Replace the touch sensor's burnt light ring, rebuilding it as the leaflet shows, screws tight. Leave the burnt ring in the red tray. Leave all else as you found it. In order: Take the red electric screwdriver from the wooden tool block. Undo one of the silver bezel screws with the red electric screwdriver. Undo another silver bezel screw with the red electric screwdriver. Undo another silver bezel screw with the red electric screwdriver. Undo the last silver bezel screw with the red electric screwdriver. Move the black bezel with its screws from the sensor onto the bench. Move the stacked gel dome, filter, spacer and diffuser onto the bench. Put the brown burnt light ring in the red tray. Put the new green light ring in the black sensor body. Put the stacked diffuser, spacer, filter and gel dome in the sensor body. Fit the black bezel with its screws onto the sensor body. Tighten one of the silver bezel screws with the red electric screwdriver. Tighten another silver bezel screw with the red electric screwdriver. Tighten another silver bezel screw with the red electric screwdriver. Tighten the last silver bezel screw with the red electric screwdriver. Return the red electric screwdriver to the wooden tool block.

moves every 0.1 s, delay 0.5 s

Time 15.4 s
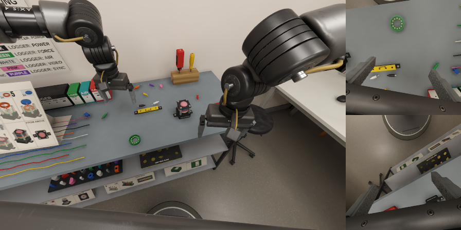C550 R534597310500600500400500507110e593512314 L440601355500600500400500506110e391518321

hold
R500497500 L500497500
R500491500e500491500 L500491500e500491500
R500482500e500482500 L500482500e500482500
R500475499e500475500 L500475499e500476500
R500471499e501473498 L500471499e500474499
R500472499e501474498 L500472499e500475499
R500476500e500477499 L500475500e500476500
R500478500e500478500 L500478500e500477500
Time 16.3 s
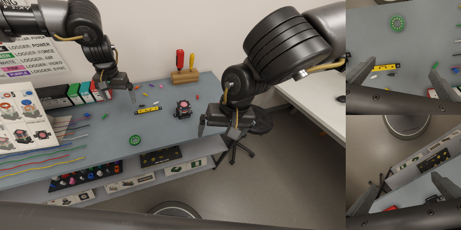C550 R534597310500600500400500507110e593511313 L440601355500600500400500506110e391518320

R500480500e500479501 L500480500e500479501
R500485500e499483503 L500485500e500482502
hold
hold
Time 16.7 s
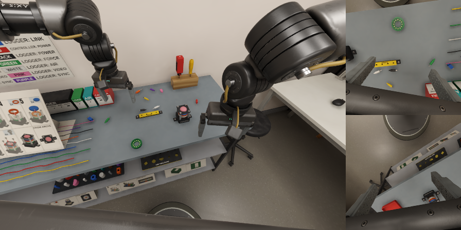C550 R534595310500600500400500507110e593511313 L440599355500600500400500506110e391517320

hold
hold
hold
hold
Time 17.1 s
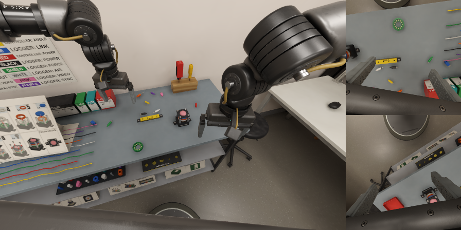C550 R534597310500600500400500507110e593512314 L440601355500600500400500506110e391518321

B500500497
B500500490
B500500481
B500500472
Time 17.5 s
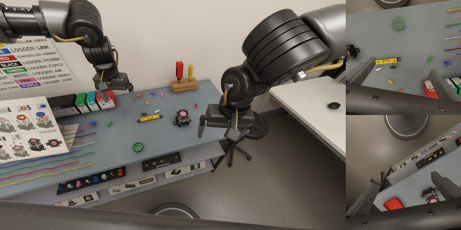C550 R534597310500600500400500507110e593512314 L440601355500600500400500506110e391518321

L503499500 B500500463
B500500455
R502500499 B500500448
L501500500 B500500441
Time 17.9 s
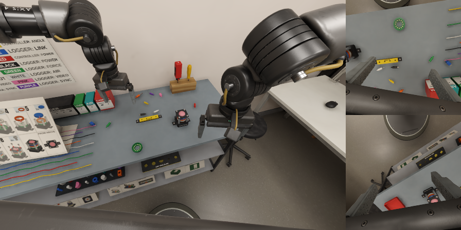C550 R534597310500600500400500507110e593512314 L440601355500600500400500506110e391518321

B500500434
B500500429
B500500424
B500500420
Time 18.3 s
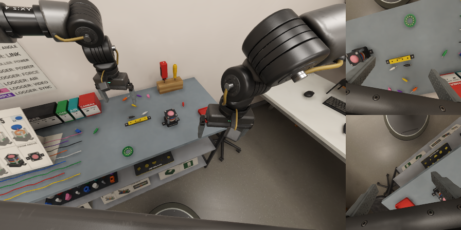C550 R534597310500600500400500507110e593512314 L440601355500600500400500506110e391518321

L501499500 B500500417
R501499499 B500500416
B500500416
B500500417
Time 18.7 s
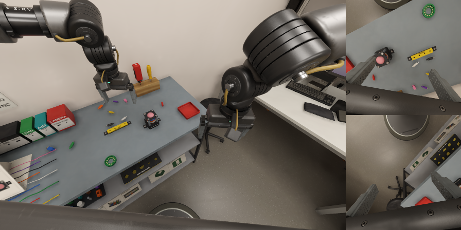C550 R534597310500600500400500507110e593512313 L440601355500600500400500506110e392518321

L500500499 B500500417
B500500420
B500500422
B500500427
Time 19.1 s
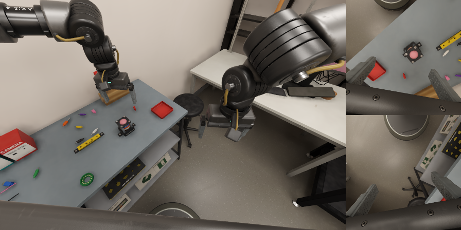C550 R534597310500600500400500507110e593512313 L440601355500600500400500506110e391518321

B500500433
B500500438
R499500500 L498500499 B500500445
B500500453
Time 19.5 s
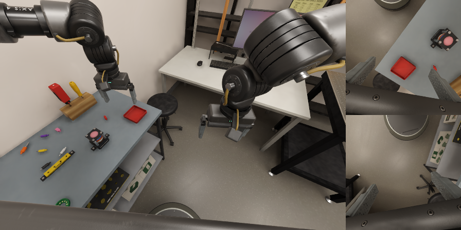C550 R534597310500600500400500507110e593512313 L440601355500600500400500506110e392518321

R499500500 B500500461
B500500469
B500500478
B500500487
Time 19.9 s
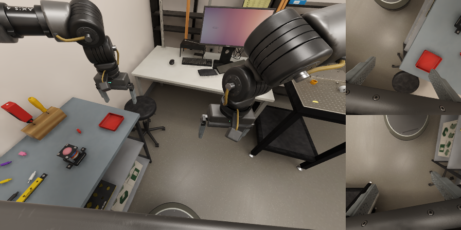C550 R534597310500600500400500507110e593512313 L440601355500600500400500506110e391518321

R498500500 L498499499 B501500497
B508500509
L498500500 B519500523
R498500503 B531501538
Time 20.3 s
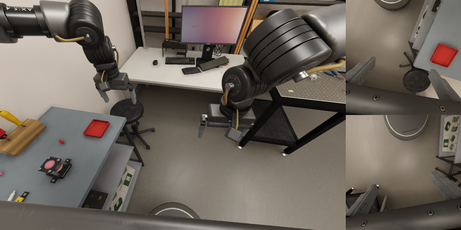C550 R534597310500600500400500507110e593512314 L440601355500600500400500506110e391518321

L498503505 B542502551
B551503561
L497502502 B558503568
R498500501 B562504573
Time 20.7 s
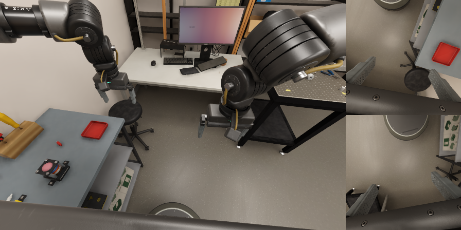C549 R534597310500600500400500507110e592512316 L440600356500600500400500506110e391518323

B564504576
B562504575
B559504571
B554504564
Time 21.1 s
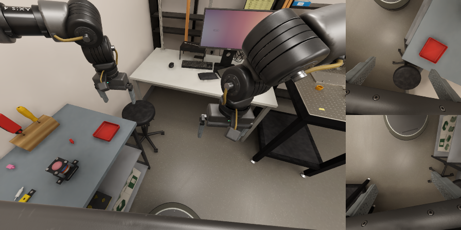C550 R533597310500600500400500507110e592512314 L439601355500600500400500506110e390518320

B547503554
B536502540
B525501528
L503497496 B512501513
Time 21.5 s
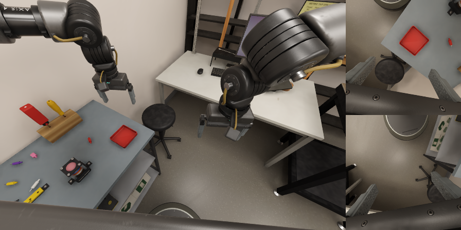C550 R533597310500600500400500507110e592512313 L439601355500600500400500506110e390518320

R503499495
L503498497
hold
hold
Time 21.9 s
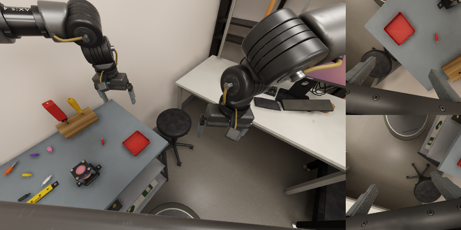C550 R534597310500600499400500507110e593512312 L439602354500600499400501506110e391518319

hold
R499500507500508504468e510496494 L488501502500497500460e494496495 B500500500
R499500513499517509500e522499490 L476500501500493500460e487492489
R500499520498527515500 L462499502500488500460e479488482
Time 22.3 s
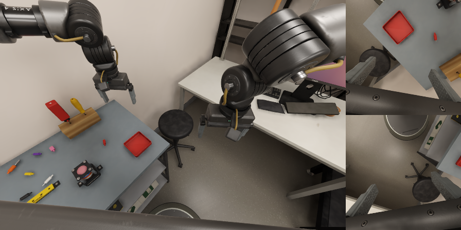C549 R534597310500600500400500507110e592512315 L440601355500600500400500506110e391519322

R499499525496533518500 L452500504500485500463e474493480
R498499529494537520500 L445501506500483500500e470500480
R497499531491537521500e544538489 L443502506500482500500e470506481
R497498531488537521500 L442502506500482500500
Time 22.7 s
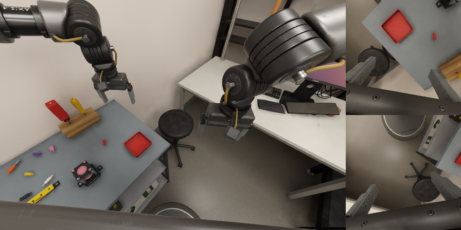C550 R534598312495600500402495517095e597511311 L436602355500600500400500502103e389517319

R499498530486536522500 L442502505500482501500
R499499529484534523500 L443501505500483501500
R499502529482532524500 L444501505500483501500
R498507528480528526500 L444501506500483501500e485506487
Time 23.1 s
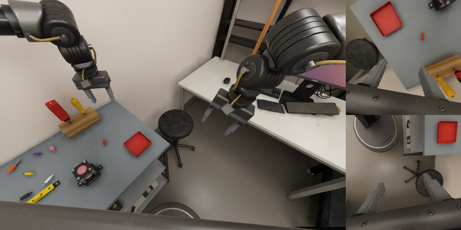C550 R533597323469595500424476560078e613522308 L415602357501600500402501480066e378516311

R497513527479525528500 L443502506500482501500e488505489
R496523522481518531500 L443502506500482500500e491505493
R497531516485513532500 L443502505500483501500
R499532508492507527500 L445501505500484501500
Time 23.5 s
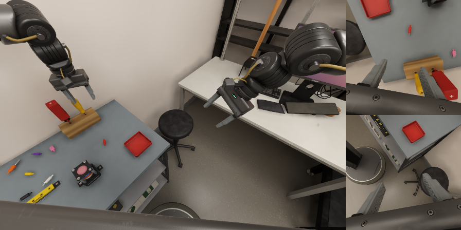C550 R532597335442582501469477592078e626538303 L393602359501600500410500457066e368521305

R499526503498503520500 L449501505500484501500
R498515500501501511500 L459501505500487501500
L471501504501491501500
L484501502
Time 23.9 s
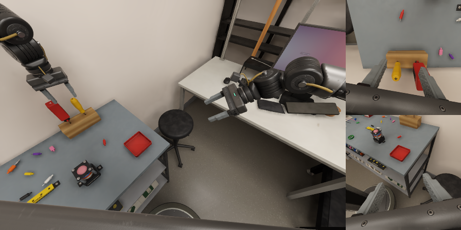C550 R531605344416554502500498600078e634560296 L370603361501600499422500437066e365523302

hold
hold
hold
hold
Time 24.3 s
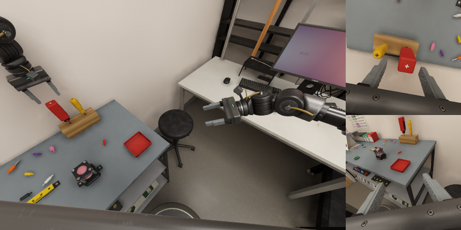C550 R530612345407538504504500600078e635571292 L354604363500600499435500424066e365525303

hold
hold
R499499500
hold
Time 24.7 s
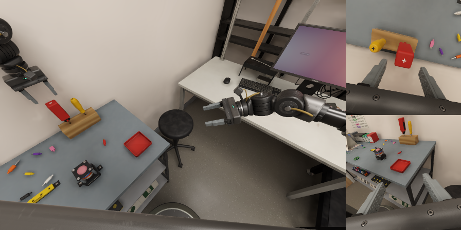C550 R530612345407538504504500600078e635571292 L352604363500600500436500424066e364526303

hold
hold
L501509499
L502519497
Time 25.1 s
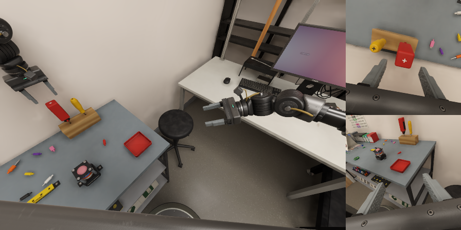C550 R530612344407538504504500600078e635571292 L352604363500600500435500424066e365526303

L501529497499501500500
L500534499
L500536500
L501535500
L501528500
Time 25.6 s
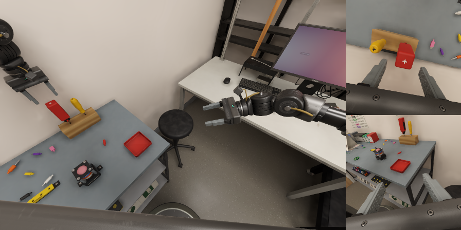C550 R530612345407538504504500600078e635571293 L353607363500600500435500424066e363528303

L500521499
L500514499
L500510499
L500506500
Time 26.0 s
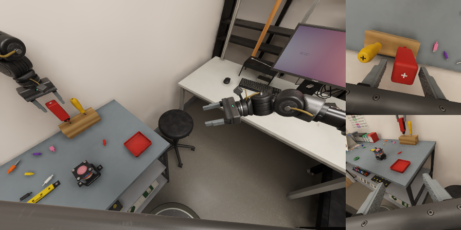C550 R530612345408538504504500600078e635571292 L353620362500600499435499424066e362535304

hold
hold
L500499500501500500460
L500499500500500500460
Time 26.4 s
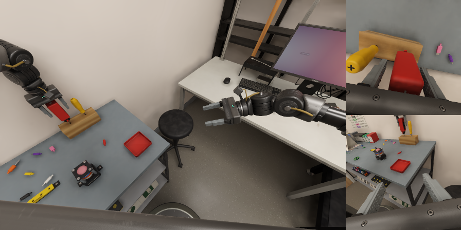C550 R530612345407538504504500600078e635571293 L353627362500600499435499424066e362539305

L500500500500500500460
L500500500500500500460
L501500500500500500490
L500500500500500500490
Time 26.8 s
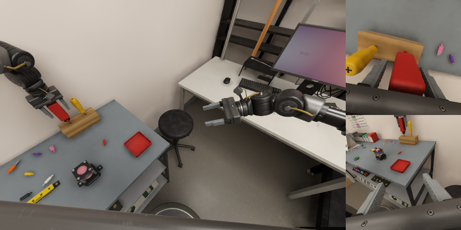C550 R530612345407538504504500600078e635571293 L353628362500600500435499424061e361539304

L500500500500500499490
hold
hold
hold
